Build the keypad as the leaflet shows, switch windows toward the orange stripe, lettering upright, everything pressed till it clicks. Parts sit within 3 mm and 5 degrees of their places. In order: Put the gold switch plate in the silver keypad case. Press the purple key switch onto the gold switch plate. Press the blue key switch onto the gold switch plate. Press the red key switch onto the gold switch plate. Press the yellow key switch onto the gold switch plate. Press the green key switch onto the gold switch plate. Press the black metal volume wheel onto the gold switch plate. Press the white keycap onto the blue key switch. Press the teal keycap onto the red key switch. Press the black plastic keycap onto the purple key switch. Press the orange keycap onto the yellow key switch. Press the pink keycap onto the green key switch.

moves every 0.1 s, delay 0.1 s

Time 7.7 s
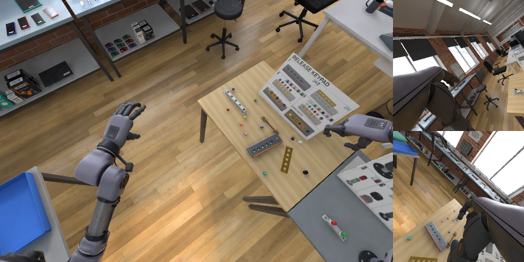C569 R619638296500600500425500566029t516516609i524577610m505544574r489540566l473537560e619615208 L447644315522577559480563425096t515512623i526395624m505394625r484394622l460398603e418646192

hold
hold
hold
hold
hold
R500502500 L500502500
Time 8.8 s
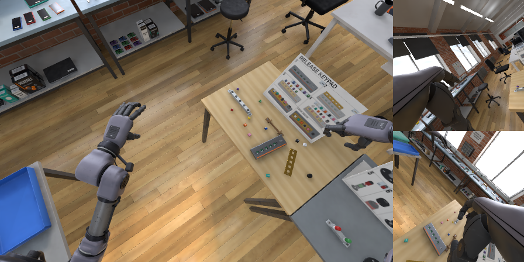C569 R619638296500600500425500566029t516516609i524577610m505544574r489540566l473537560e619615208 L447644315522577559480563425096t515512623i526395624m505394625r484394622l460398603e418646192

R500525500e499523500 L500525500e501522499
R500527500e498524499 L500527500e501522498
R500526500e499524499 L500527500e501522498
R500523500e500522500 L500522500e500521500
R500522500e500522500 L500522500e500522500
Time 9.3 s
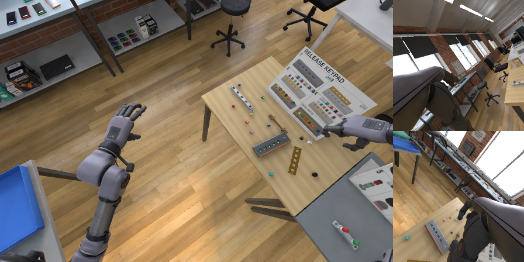C569 R619640296500600500425500566029t516516609i524577610m505544574r489540566l473537560e618616208 L447646315522577559480563425096t515512623i526395624m505394625r484394622l460398603e418646192

R500521500e500522500 L500521500e500522500
R500521500e501522500 L500521500e500523500
R500521500e500521500 L500520500e500522500
R500522500e500522500 L500522500e500521500
R500522500e500522500 L500522500e500521500
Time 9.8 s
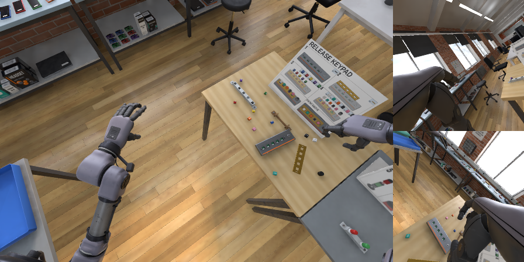C569 R619640296500600500425500566029t516516609i524577610m505544574r489540566l473537560e618616208 L447646315522577559480563425096t515512623i526395624m505394625r484394622l460398603e418646192

R500521500e500521500 L500521500e500521500
R500520500e500521500 L500520500e499521500
R500521500e500521500 L500522500e500521500
R500521500e500521500 L500522500e500521500
R500521500e500521500 L500521500e500521500
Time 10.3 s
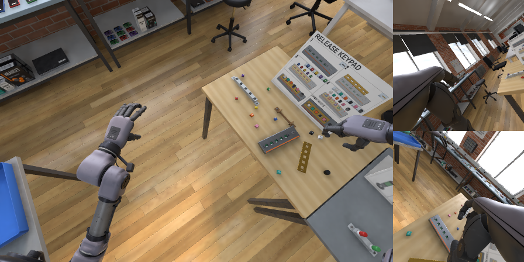C569 R619640296500600500425500566029t516516609i524577610m505544574r489540566l473537560e618616208 L447646315522577559480563425096t515512623i526395624m505394625r484394622l460398603e418646192

R500521500e500521500 L500520500e500522500
R500522500e500522500 L500521500e500522500
R500521500e500522500 L500521500e500522500
R500521500e500521500 L500521500e500521500
R500520500e501520500 L500520500e500521500
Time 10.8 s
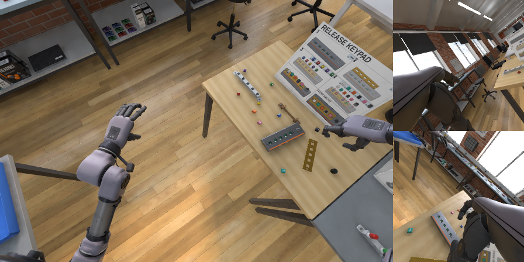C569 R619640296500600500425500566029t516516609i524577610m505544574r489540566l473537560e618616208 L447645315522577559480563425096t515512623i526395624m505394625r484394622l460398603e418646192

R500522500e500522500 L500522500e500521500
R500522500e500522500 L500522500e500522500
R500521500e500522500 L500521500e500522500
R500520500e501521500 L500520500e500521501
R500521500e500521500 L500521500e500522500
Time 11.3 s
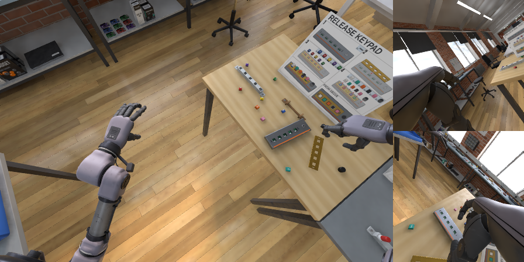C569 R619640296500600500425500566029t516516609i524577610m505544574r489540566l473537560e618615208 L447645315522577559480563425096t515512623i526395624m505394625r484394622l460398603e418646192

R500523500e500522500 L500523500e500522500
R500521500e500521500 L500521500e500521500
R500520500e500521500 L500520500e499521500
R500517500e501520500 L500517500e499522502
R500513500e502516500 L500513500e499519502
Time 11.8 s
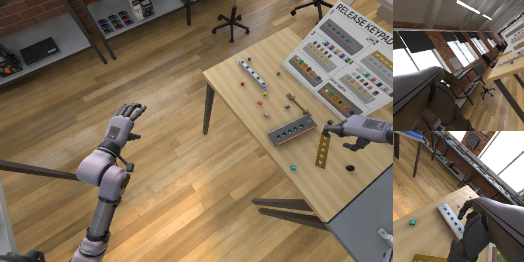C569 R619639296500600500425500566029t516516609i524577610m505544574r489540566l473537560e618615208 L447645315522577559480563425096t515512623i526395624m505394625r484394622l460398603e418646192

R500508500e501510500 L500508500e499512501
Le500505500
hold
hold
R505510501500498500500
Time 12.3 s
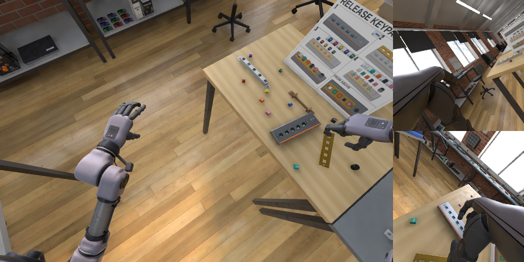C569 R619638296500600500425500566029t516516609i524577610m505544574r489540566l473537560e619615208 L447643315522577559480563425096t515512623i526395624m505394625r484394622l460398603e418646192

R510521501500497500500
R517534502500496500500
R522542503500495500500
R525546504500494500500
R524543504500494499500
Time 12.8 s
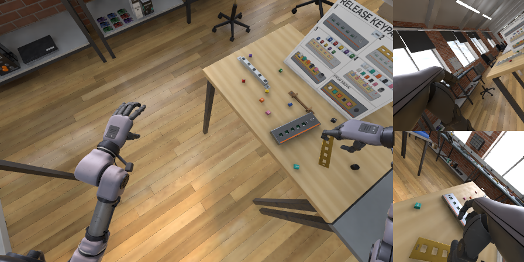C569 R628655297499600500420499560029t516516609i524577610m505544574r489540566l473537560e614619214 L447644315522577559480563425096t515512623i526395624m505394625r484394622l460398603e418646192

R520536503500495499500
R514526502500496499500
R508514500
hold
hold
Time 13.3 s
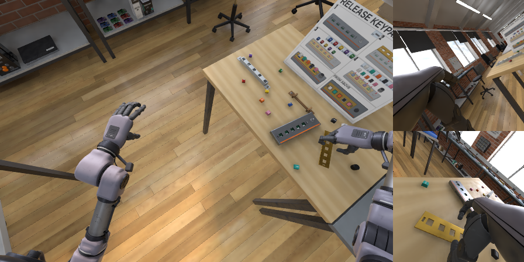C569 R634666298500600500417500556029t516516609i524577610m505544574r489540566l473537560e611620221 L447644315522577559480563425096t515512623i526395624m505394625r484394622l460398603e418646192

hold
hold
R499502501
R499505500
R498506500
R498506500
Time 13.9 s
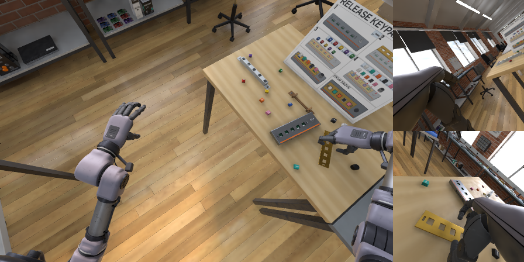C569 R634667298500600500417500556029t516516609i524577610m505544574r489540566l473537560e610621221 L447644315522577559480563425096t515512623i526395624m505394625r484394622l460398603e418646192

R499506500
R500506500
R500506500
R500506500
R500505500
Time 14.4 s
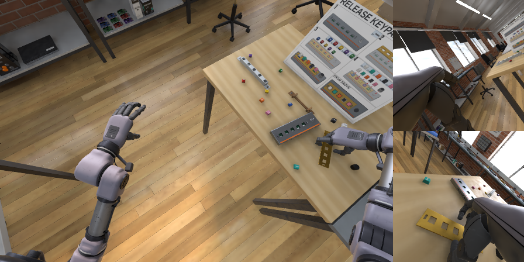C569 R634670298500600500417500556029t516516609i524577610m505544574r489540566l473537560e609622222 L447644315522577559480563425096t515512623i526395624m505394625r484394622l460398603e418646192

R500505500
R500500500
hold
hold
hold
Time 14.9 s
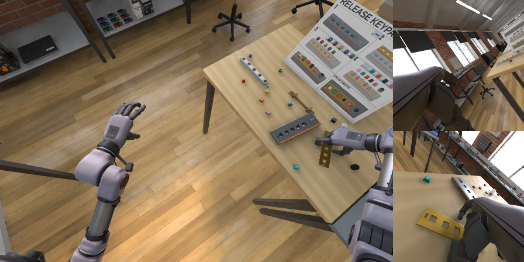C569 R634671298500600500417500556030t516516609i524577609m505544574r489540566l473537560e609622222 L447644315522577559480563425096t515512623i526395624m505394625r484394622l460398603e418646192

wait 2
Rt500501500i500499500
Rt500504500i500495500
hold
Rt500505500i500495500
Rt500505500i500495500
Rt500499500i500495500
Ri500498500
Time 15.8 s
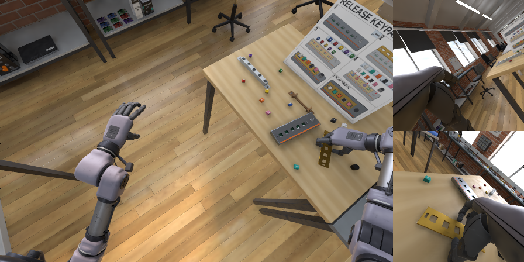C569 R634671298500600500417500556021t516521609i523570610m505544574r489540566l473537560e609622222 L447644315522577559480563425096t515512623i526395624m505394625r484394622l460398603e418646192

Rt500502499i500498499m500500499r500500499l500500499
Rt500504499i500498499m500500497r500500497l500500498
R501501500t500506499i500496499l500500497
R500501500m500500497r500500497
Rm500500497r500500497l500500498
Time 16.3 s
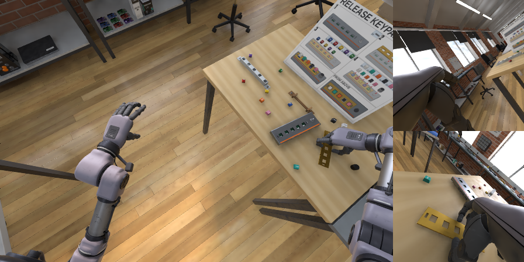C569 R634671298500600500417500556021t516520608i523569609m505544571r489540563l473538557e609622222 L447644315522577559480563425096t515512623i526395624m505394625r484394622l460398603e418646192

Rt500505499i499494498m500500497l500501498
Rt500506499m500500497r500501497
hold
Rt500507498i499492497m500500497r500501498l500501498
hold
Rt500509498i499491497m500500497r500501498l500501498
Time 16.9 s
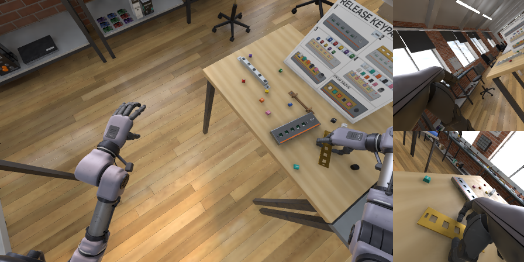C569 R634671298500600500417500556021t516521609i523569609m505544566r488542559l473539554e609622222 L447644315522577559480563425096t515512623i526395624m505394625r484394622l460398603e418646192

hold
Rm500501498r500501498l500501498
hold
R500500500
R500499500
R500498500
R500496500
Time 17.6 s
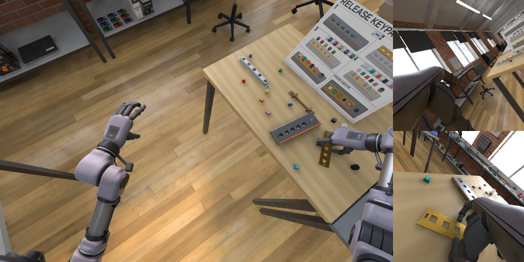C569 R634670298500600500417500556021t515521609i523569610m505545564r488543557l472540551e609622222 L447644315522577559480563425096t515512623i526395624m505394625r484394622l460398603e418646192

R500494500
R500493500
R500492500
R500489501
R499485501
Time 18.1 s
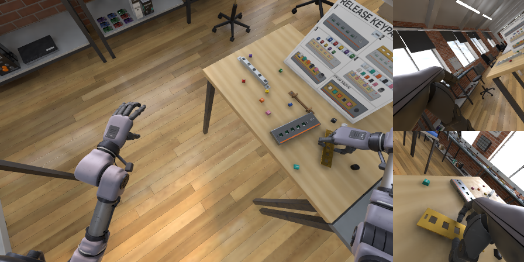C569 R634667298500600500417500556021t515521609i523569610m505545564r488543557l472540551e610621221 L447644315522577559480563425096t515512623i526395624m505394625r484394622l460398603e418646192

R496480503500504500500t502509497m500500499r500500499
R490477506500509500500
R482478510500514500500
R475482515500517501500
R468489519500519501500
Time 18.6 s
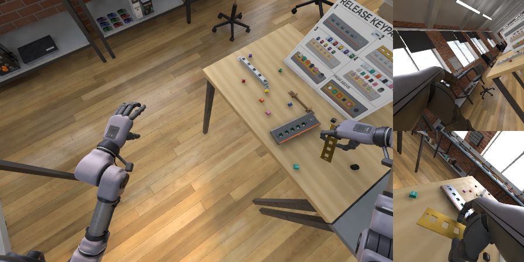C569 R627656302501600500428500570021t515521609i523569610m505545563r488543556l472540551e611622216 L447644315522577559480563425096t515512623i526395624m505394625r484394622l460398603e418646192

R465496521500519500500
R462499521500519500500
R462500521500518500500
R465506520501518500500
R470512518501518500500
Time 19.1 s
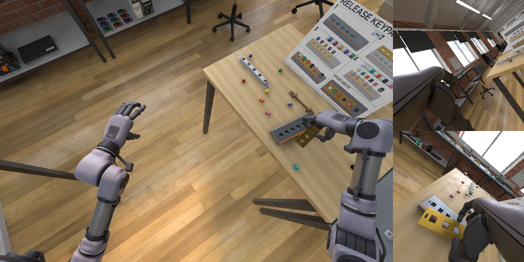C569 R609656312500600500455500589021t515521609i523569610m505545563r488543556l472540551e597634220 L447644315522577559480563425096t515512623i526395624m505394625r484394622l460398603e418646192

R477514513500517500500
R483512510500514500500
R491507506500508500500
R497503502
hold
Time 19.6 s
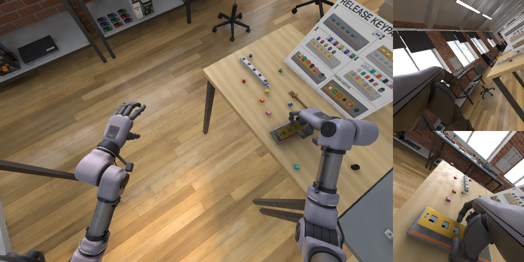C569 R601661317500600500473500596021t515521609i523569610m505545563r488543556l472540551e584640223 L447644315522577559480563425096t515512623i526395624m505394625r484394622l460398603e418646192

hold
R499503500
R498506499
R498507499
R499507500
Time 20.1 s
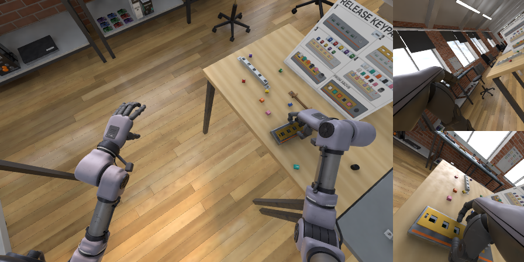C569 R601663316500600500473500596021t515521609i523569610m505545563r488543556l472540551e584640222 L447644315522577559480563425096t515512623i526395624m505394625r484394622l460398603e418646192

R500505500
R500504500
R500503500
hold
hold
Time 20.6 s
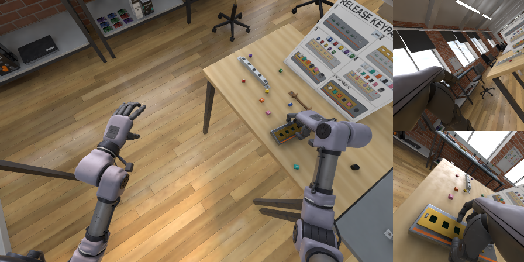C569 R601665317500600500473500596021t515521609i523569610m505545563r488543556l472540551e583641222 L447644315522577559480563425096t515512623i526395624m505394625r484394622l460398603e418646192

R500500500
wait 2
Rt501505499i500495498
R500499500t501500500i500499500
R500498500t500499500i500501500
R500497500
R500495500t500498500i500502500
R500493500t500496500i501505500m500499504r500499504l500499503
R500489500t500494501i501508500m500499506r500499505l501498505
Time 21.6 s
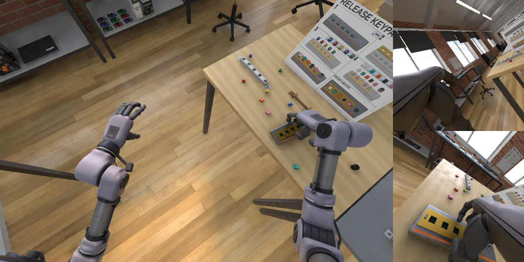C569 R601664317500600500473500596024t516519609i523570610m505545563r488543556l472540551e583641222 L447644315522577559480563425096t515512623i526395624m505394625r484394622l460398603e418646192

R500487500t500493505i501509504m500500506r500499505l501498506
R500487500t500496503m500500506r500499505
R500489500m500500506r500499505l500499503
R500494500r500499504
hold
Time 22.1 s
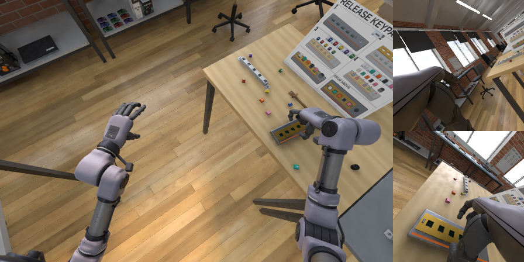C569 R601658317500600500473500596035t515512612i524580614m505544573r489541564l473537558e585639223 L447644315522577559480563425096t515512623i526395624m505394625r484394622l460398603e418646192

Rl500500501
hold
R501499502t500502498i500499498
R502495510500504499500t500505496i500495496
R503491520500507499500
R504493526500509500500t500504498i500496498
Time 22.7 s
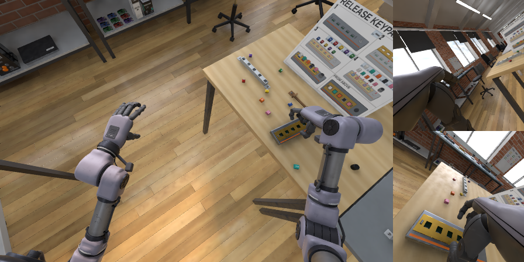C569 R601657319500600500476500597030t516516610i524577611m505544574r489540566l473537559e583639228 L447644315522577559480563425096t515512623i526395624m505394625r484394622l460398603e418646192

R504497525500509500500t500504499i500497499
R503500516i500498499
Rt500505499i500496498m500500499r500500499l500500499
Rt500499500i500499500m500500501r500500501l500501500
Rt500502500i500497500m500500499r500500499l500500499
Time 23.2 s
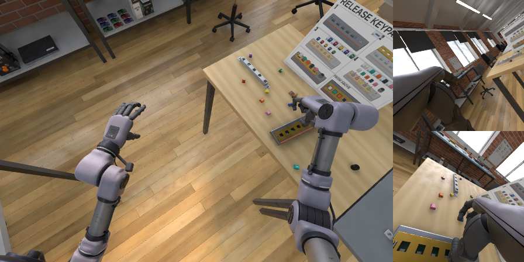C569 R603655327500600500485500599022t516521608i523572609m505544573r489540565l473537559e580637234 L447644315522577559480563425096t515512623i526395624m505394625r484394622l460398603e418646192

Rt500498501i500501501m500500501r500500501l500500501
B504504500
Rt500499500 B512512500
B522522500
B531530500
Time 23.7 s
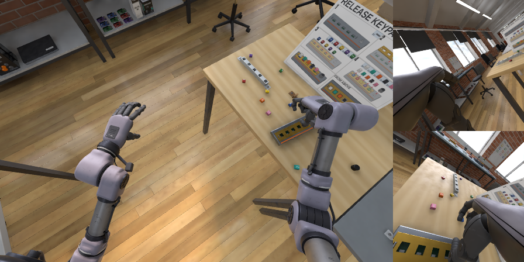C569 R603656327500600500485500599023t516520609i523573610m505544574r489540566l473538560e578637236 L447644314522577559480563425096t515512623i526395624m505394625r484394622l460398603e417646194

B537537500
B543543500
R499499501500501500500 B546547500
B549549500
B548548500
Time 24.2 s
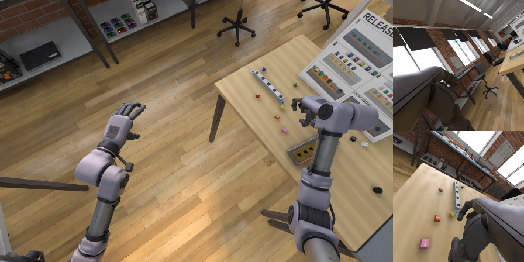C569 R603655327500600500486500599023t516520608i523573610m505544574r489540566l473538560e578637237 L447644315522577559480563425096t515512623i526395624m505394625r484394622l460398603e416646195

B547547500
B544544500
B540539500
B533532500
B524524500
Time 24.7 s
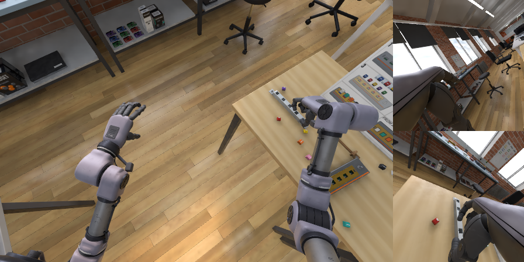C568 R602655327500600500486500599023t516520608i523573610m505544574r489540566l473538560e579637236 L446643315522577560480563425096t515512623i526395624m505394625r484394622l460398603e417646194

B515515500
hold
hold
hold
hold
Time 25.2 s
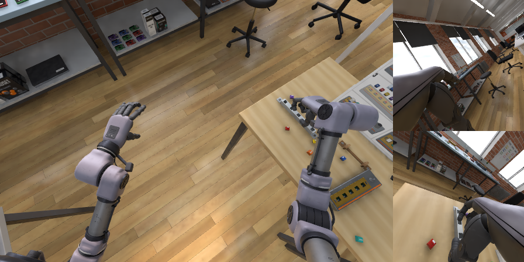C569 R603655327500600500486500599023t516520608i523573610m505544574r489540566l473538560e580637234 L447644315522577559480563425096t515512623i526395624m505394625r484394622l460398603e418646192

hold
R499500501
hold
hold
hold
